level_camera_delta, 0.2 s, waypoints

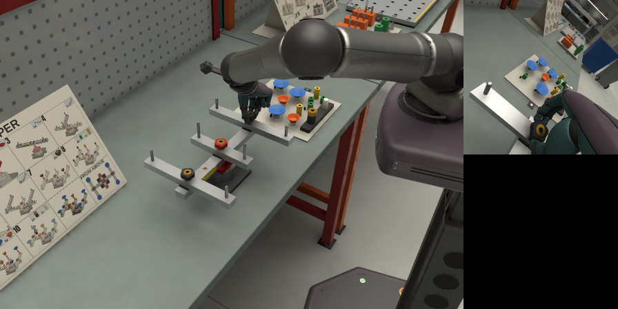R 48 784 1078, -1 100 -1, 48 2 88, 26, tips 13 24 124, 23 65 125, 7 66 125, -10 43 56, -22 42 51. Base. Camera 909, 0 65 76, 100 0 0

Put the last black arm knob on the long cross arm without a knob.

R499500499501581499485t504521494i499493498m500491496r500500500l500500500
